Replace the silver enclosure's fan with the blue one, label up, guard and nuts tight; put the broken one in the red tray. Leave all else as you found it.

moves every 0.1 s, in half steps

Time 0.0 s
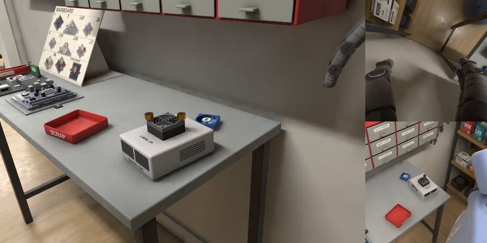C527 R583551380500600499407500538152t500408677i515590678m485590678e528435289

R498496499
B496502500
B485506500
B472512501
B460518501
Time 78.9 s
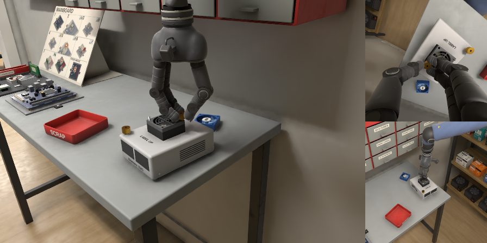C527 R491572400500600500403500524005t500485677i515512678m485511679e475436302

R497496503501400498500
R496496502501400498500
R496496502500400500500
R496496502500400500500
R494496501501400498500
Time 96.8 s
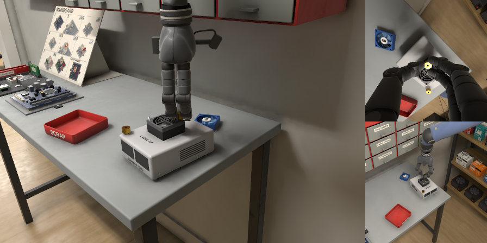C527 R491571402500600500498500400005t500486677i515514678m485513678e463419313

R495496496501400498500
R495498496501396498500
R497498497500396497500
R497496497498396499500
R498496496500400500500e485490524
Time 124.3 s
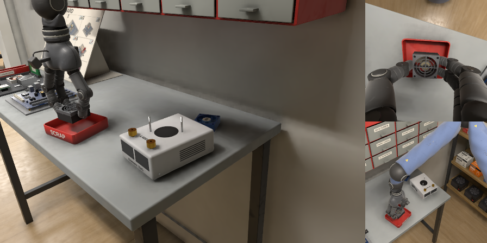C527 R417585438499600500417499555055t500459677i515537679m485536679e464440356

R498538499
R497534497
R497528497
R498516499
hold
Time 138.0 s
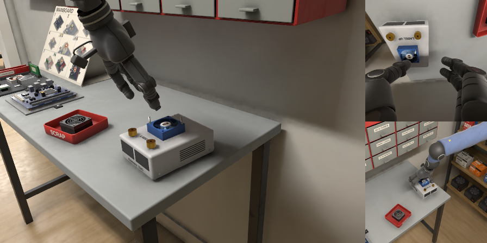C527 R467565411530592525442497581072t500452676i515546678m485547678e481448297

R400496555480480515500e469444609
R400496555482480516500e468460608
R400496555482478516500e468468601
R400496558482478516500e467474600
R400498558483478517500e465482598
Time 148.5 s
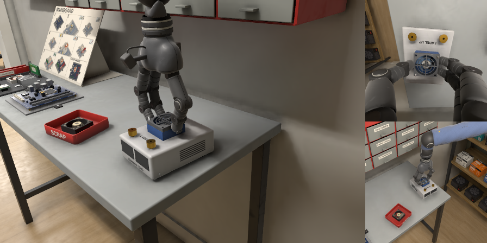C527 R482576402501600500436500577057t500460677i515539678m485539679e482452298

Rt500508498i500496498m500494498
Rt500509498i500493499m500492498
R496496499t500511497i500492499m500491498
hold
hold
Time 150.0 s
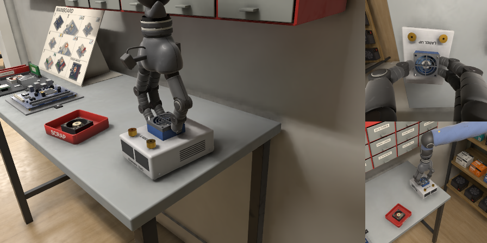C527 R482576402501600500436500577057t500459676i515539678m485539678e482451299

Rt500498500i500503500m500503500
Rt500498500i500504500
Ri500503500
Rt500498500
Rm500501500
Rm500501500
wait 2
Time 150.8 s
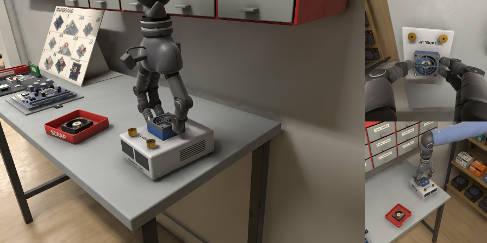C527 R482576402501600500436500577064t500456676i515542678m485542678e482451299

R498474499
R496452499500494500500
R488448498500466500500
R484460497498434499500
R480476499498414499500e477452512
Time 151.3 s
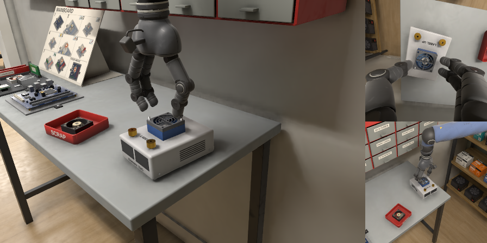C527 R480567401501600500419500558064t500456676i515542678m485542678e480446297

R478490498498404499500e476452514
R477496496498400499500e484470510
R478496495500402500500
R478496495500400500500
R477498496498398499500
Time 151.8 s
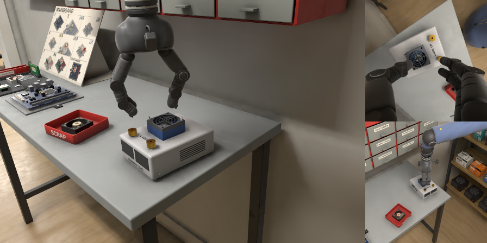C527 R475566401500600500405500470064t500456676i515542678m485542678e475436299

R476496498498396499500
R477496496500396500500
R477496494500396500500
R478496495500396500500e491484505
R477496496500396500500
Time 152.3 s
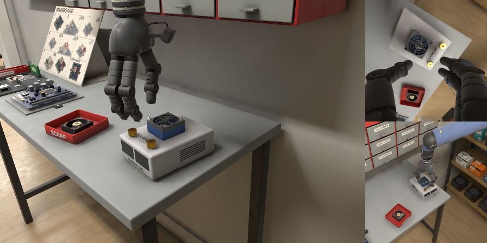C527 R469566400501600499472500404064t500456676i515542678m485542678e470429302

R477498496500396500500
R477496496500402500500e499498502
R478496498500410500500e504504498
R483498496500428500500e499496502
R487498497500450500500
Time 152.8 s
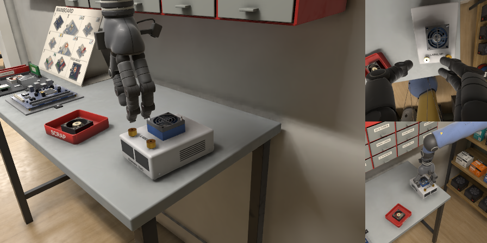C527 R464566399500600500554499416064t500456676i515542678m485542678e468425303

R493496499500472500500
hold
R498496499
hold
hold
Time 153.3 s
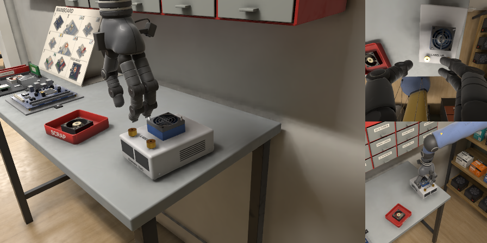C527 R464566399500600499564500423064t500456676i515542678m485542678e467424303

R496504499t500502500i500498500m500498500
R496510499t500511500i500489500m500489500
R498512499t500512500i500488500m500488500
R498512499t500512500i500488500m500488500
R496514499t500501500i500499500m500499500
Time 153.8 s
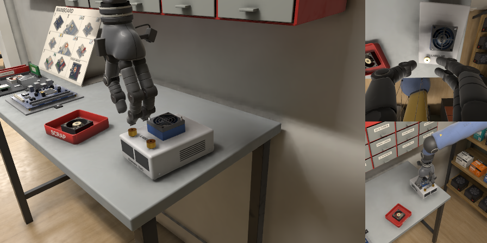C527 R464569399500600499564499423042t500467677i515532678m485531678e468425305

R496514499t500505499i500497500m500497500
R498516499t500503500i500497500m500497500
R498518499t500505500
R497520497i500496500m500496500
R498520499t500504499
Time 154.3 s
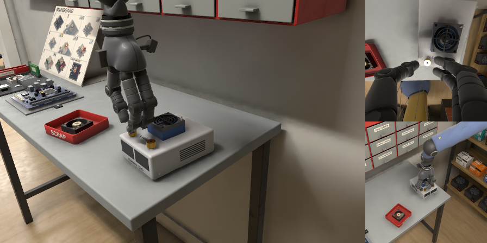C527 R464575399500600499564499423033t500472676i515528678m485527678e470428307

R497518500t500509497i500493498m500493498
R497516500t500502500i500499500m500499500
R497510497t500505499i500496499m500496499
Rt500495502i500502501m500502501
Rt500496501
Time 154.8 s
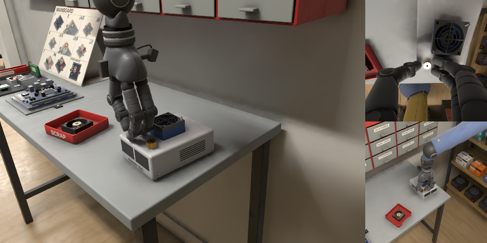C527 R464579399500600499564499423023t500478675i515523677m485523677e471430308

R497496500
hold
hold
Rt500504500i500496500m500496500
hold
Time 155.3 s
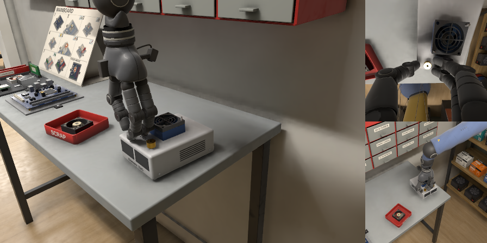C527 R464579399500600499564500423026t500475676i515524678m485523678e471430309

Rt500504500i500496500
Rt500504500i500496500m500496500
Rt500504500i500496500m500496500
Rt500504500i500496500m500496500
Rt500504500i500496500m500496500
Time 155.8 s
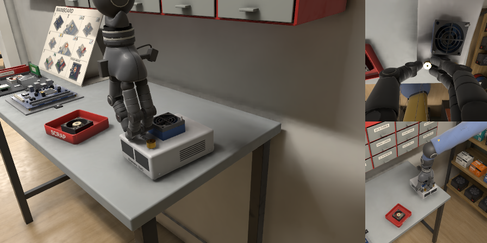C527 R464579399500600499564500423014t500481676i515518678m485518678e471430308

Rt500504500i500496500m500496500
Rt500504500i500496500m500496500
Rt500504500i500496500m500496500
Rt500499500i500496500m500496500
Rt500501499i500499499m500499499
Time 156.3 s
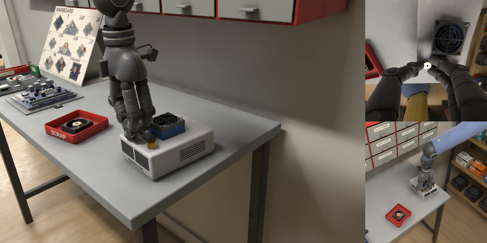C527 R463579399500600499564500423008t500483677i515514678m485514678e471430308

Rt500504498i500498499m500498499
Rt500507498i500498499m500498499
hold
Ri500497499m500496499
Ri500496498
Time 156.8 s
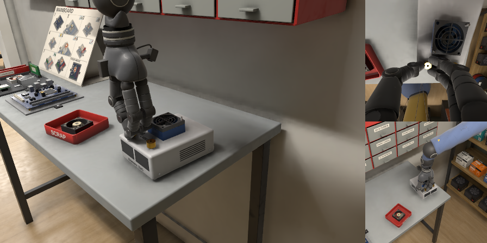C527 R463579399500600499564500423006t500485676i515514678m485514678e471430308

Rm500495498
hold
R498486499
R498466499
R498444499502494501500
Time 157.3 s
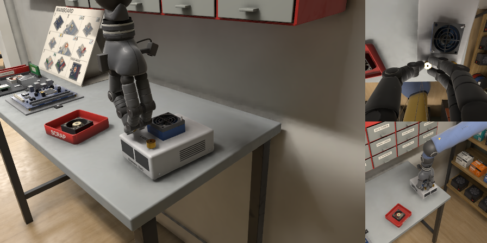C527 R464575399500600500565500424006t500485676i515514677m485514678e470428307

R501426498500484500500
R513434497500464500500
R523466498498438499500
R530492499500422497500
R530500499501418498500
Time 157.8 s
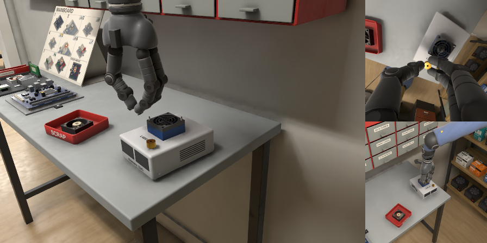C527 R469565399500600500593500464006t500485676i515514677m485514678e465421303

R525496498500428500500
R519496495498448499500
R510496498501466498500
R501496498501484498500
R498496499
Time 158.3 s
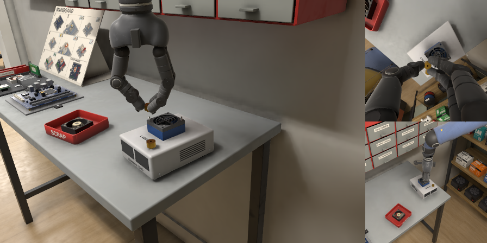C527 R473565398500600500600500500006t500485676i515514677m485514678e463418304

hold
hold
hold
R494508513500486500500e507512519
R492518525500472500500
R493522521500478500500
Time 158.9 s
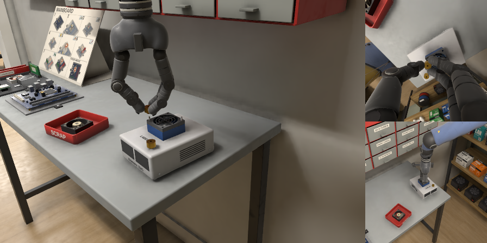C527 R473568402500600500599500512006t500485676i515514677m485514678e463419308

R495518509500490500500
R496514499500496500500
R497508497
R498504499
hold
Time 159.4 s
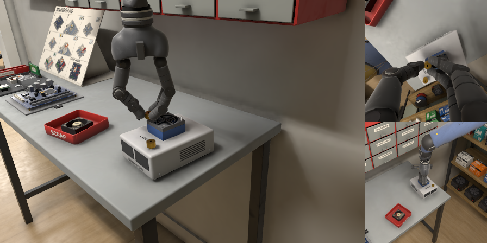C527 R472571402500600500599500515006t500485676i515514677m485513677e464420311

hold
R497498500500532500500
R499498502500564500500
R499498502500584500500
R499498502500594500500
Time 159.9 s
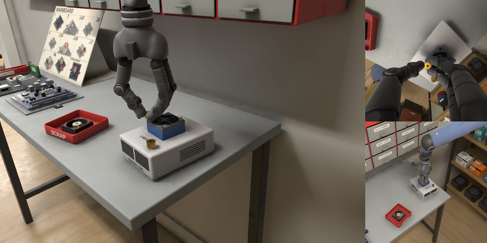C527 R472571403500600500594500466006t500485676i515513677m485513677e466423310

R499498502500600500500
R500498503500600500500t500506498i500498500
R502498501500600500500e526538488
R500498500500600500500
R501498498500600500500
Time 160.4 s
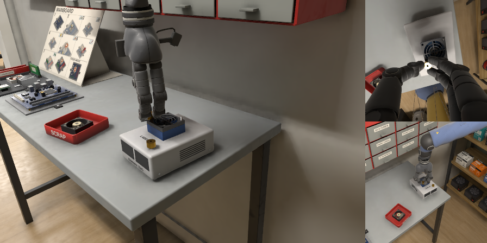C527 R473571403500600500528500404006t500485676i515514678m485513677e472431306

R501498498500600500500
R501498498500600500500
R501498498500600503500
R501498496500600503500e519534490
R501498496500598500500
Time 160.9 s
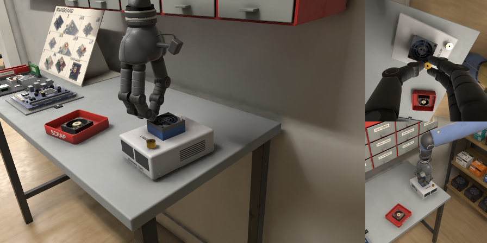C527 R474571403499600500439500421006t500485676i515514678m485513678e476438303

R500498497498596499500
R498498496499596502500e515530494
R498498496499596502500
R499498494500596500500
R497498495500596500500
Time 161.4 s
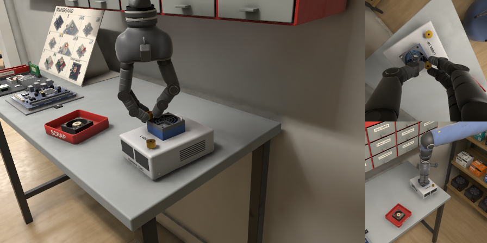C527 R474571402500600500400500499006t500486676i515514678m485514678e479444300

R497498495500596500500e514528493
R495498496499596502500
R495498496499596502500
R495498496500596500500
R494498498500596500500e509524495
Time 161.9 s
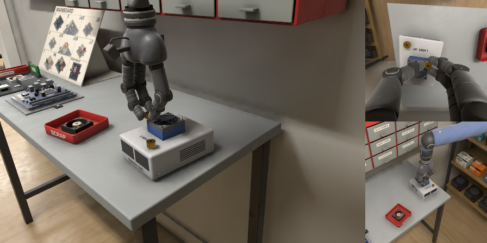C527 R474571402500600500438500578006t500486676i515514678m485514678e481448299

R494496498500594500500
R494498498499594502500
R494498501500596503500
R496496499502596501500e509524495
R496498499500596500500
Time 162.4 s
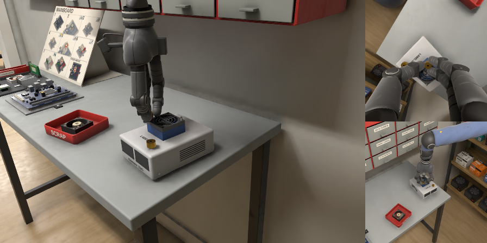C527 R473571402500600500522500598006t500486676i515514678m485514678e483453297

R494498501500596500500
R496496502500590500500e496492505
R496498502500580500500
R496498502500554500500
hold
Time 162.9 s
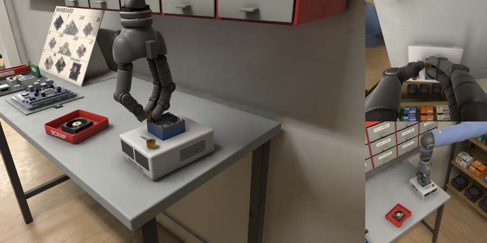C527 R472571402500600500578500562006t500485676i515514678m485513678e483452298

R498496499
R498496499500500500500
Rt500505498i500497499m500497499
Rt500502499i500499500m500499500
Rt500499500i500501500m500501500
Rt500498500i500502500m500502500
Rt500497500i500503500m500503500
Rt500496500i500504500m500504500
Rt500494500i500507500m500506500
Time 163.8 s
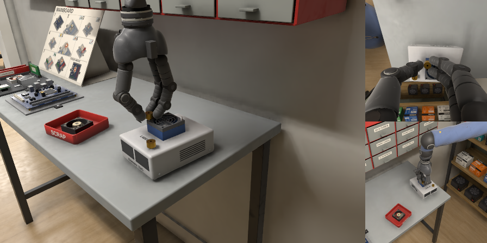C527 R472571402500600500578500562012t500482677i515516678m485516678e483452298

Ri500505500
hold
hold
Rm500501500
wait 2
R498496499500478500500
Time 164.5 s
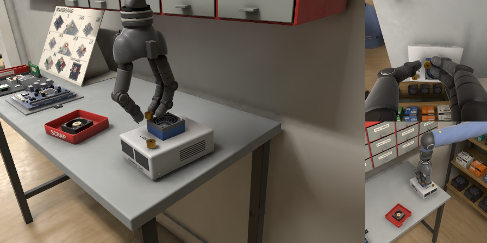C527 R472571402500600500578500562022t500477677i515521678m485521678e483452298

R498494499500446500500
R498494499500424500500e484460510
R498496499501412498500e479450513
R500494500501406498500
R501496498500404500500
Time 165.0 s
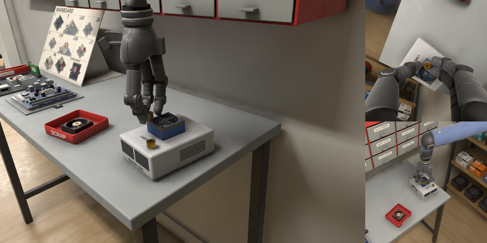C527 R473571402500600500520500598022t500477677i515521678m485522678e479443300

R503498497500404500500
R501498498501404498500
R500496500501404498500
R499496502501404498500
R499496502501404498500
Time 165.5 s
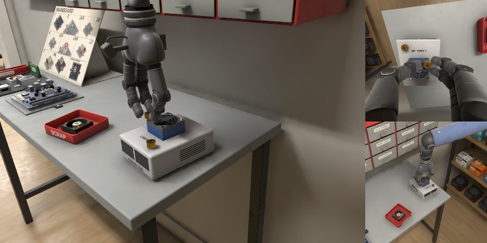C527 R474571402500600500435500576022t500477677i515521678m485522678e476437302

R499496502501404498500e491488511
R499496502501404498500
R499498502501406498500
R497496500500408497500e498496509
R497496500500412497500
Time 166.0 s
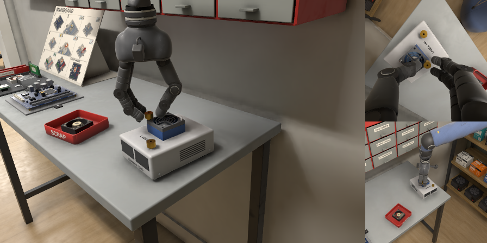C527 R474571403500600500400500497022t500477677i515521678m485522678e473433304

R497498500500414500500
R496496502500408500500
R496496502501404498500
R496496502501402498500
R494496501501400498500
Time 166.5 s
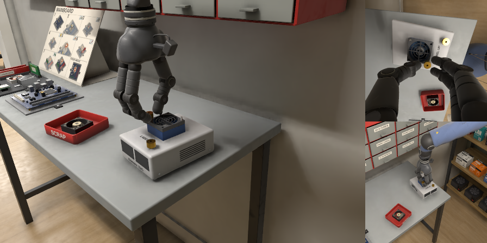C527 R474571403500600500438500422022t500477677i515521678m485522678e469427308

R496496499501400498500
R496498499501400498500
R496498499501400498500
R496498499500400500500
R494496498500400500500
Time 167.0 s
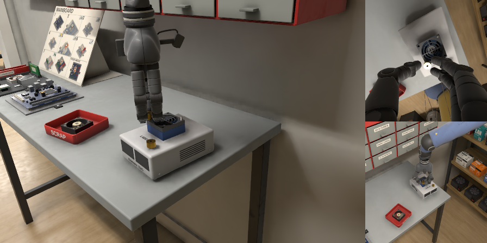C527 R473571403500600500527500404022t500477677i515521678m485522678e463419313

R495496496501400498500
R494496498501400498500
R495498496501400498500
R497498497501400498500
R497496497501404498500e493494512
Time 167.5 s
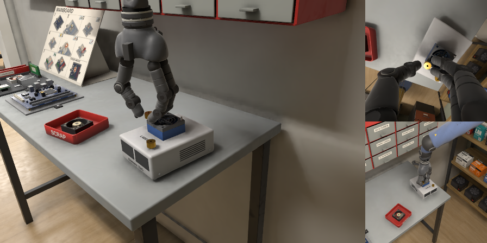C527 R473572403500600500594500466022t500477677i515521678m485522678e456412319

R498496496500414500500e528528482
R500496497500432500500e551552464
R500498497500462500500e536540475
hold
hold
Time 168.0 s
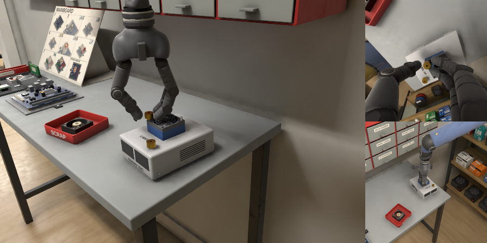C527 R473572402499600500599501515022t500477677i515521678m485522678e462418313

hold
hold
R500498497
R500498497
hold
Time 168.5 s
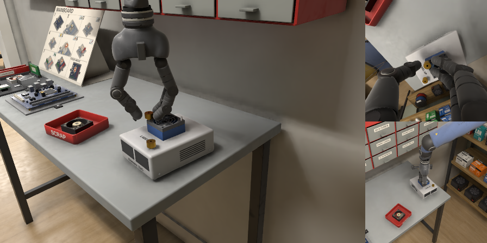C527 R473571402499600500599501515022t500477677i515521678m485522678e462418313

hold
Rt500505500i500497500m500497500
Rt500507500i500495501m500495501
Rt500507500
Rt500505500i500495501m500495501
Rt500505500i500493499m500494500
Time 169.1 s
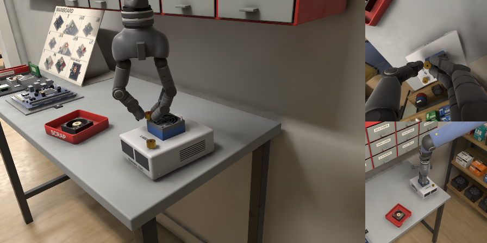C527 R473571402499600500599501515011t500483677i515517679m485517679e462418313

Rt500508499m500494499
Rt500509498i500494498m500495499
Rt500511497i500492498m500494499
Rt500511496i500491498m500492498
Rt500512494i500491497m500491497
Rt500510494i500490496m500490496
Rm500490496
R500498497501504498500t500510494i500490496m500490496
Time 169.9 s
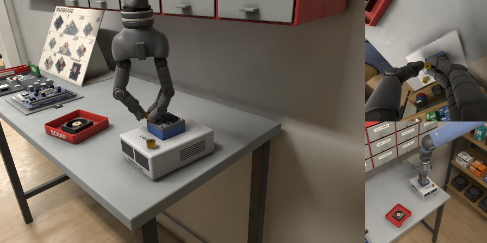C527 R473572402500600500599500515005t500484677i515511678m485511679e462418313

R498496499501530498500
R498496499500562500500
R498496499499584502500
R498496499499596502500
R498496499500600500500
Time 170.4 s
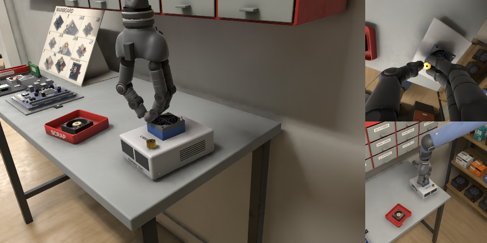C527 R473572403500600500587500450004t500483676i515510678m485511678e465422310

R498496499500600500500t500504501m500500499
R500496500500600500500t500506501
R500496500500602500500t500506501e526538488
R498496499502600501500t500509498m500498499
R498498499500600503500t500511496m500496499
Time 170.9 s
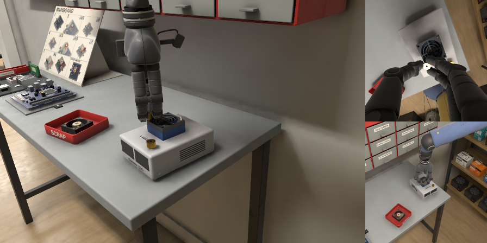C527 R473572403500600501510501401005t500483679i515508678m485513678e471430306

R498498499499600502500t500512494m500494499
R498496499497600500500
R500496497500600500500
R500496497500598500500t500502498m500497499
R500496497500596500500t500503497m500495498
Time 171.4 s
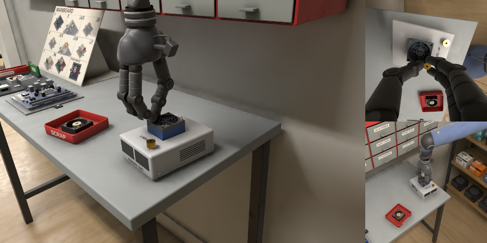C527 R474572403500600500426500432005t500484678i515508678m485513679e475437303

R500496497500596500500t500505496m500494497e518532491
R500496497500596500500t500507495m500492496
R500496497499596502500t500509496m500491496
R500496497500596500500t500511496m500490496
R500496497500596500500
